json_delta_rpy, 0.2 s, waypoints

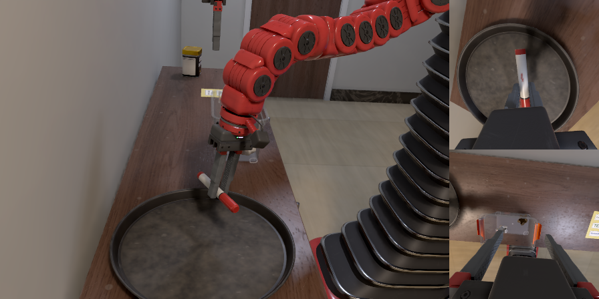R 658 36 291, 0 0 -100, 0 -100 0, 80. L 650 447 89, 18 8 -98, -84 -51 -19, 16. Camera 688 1102 533, -6 -88 -47, -100 4 6

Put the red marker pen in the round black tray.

{"right": {"position": {"x": -0.1, "y": 0.2, "z": -0.1}}, "left": {"position": {"x": -15.6, "y": 39.7, "z": -35.7}, "rotation": {"roll": 0.5, "pitch": 1.3, "yaw": 0.9}, "grip": 0.00}}
